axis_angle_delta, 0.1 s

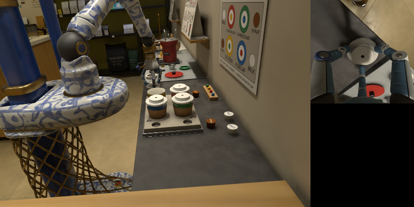R 329 381 24, 0 -1 -100, -15 99 -1, 67, tips 0 -42 147, 36 21 146, -36 21 146. Base. Camera 369 -808 453, -3 90 -43, 100 -1 -9

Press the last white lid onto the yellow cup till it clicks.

position: 0.0 0.0 -0.1; rotation: 0.04 -0.80 -0.60 0.2; gripper: 6.7; thumb: 0.0 0.1 0.0; middle: 0.1 0.0 0.0
base: 0.0 0.0 0.0
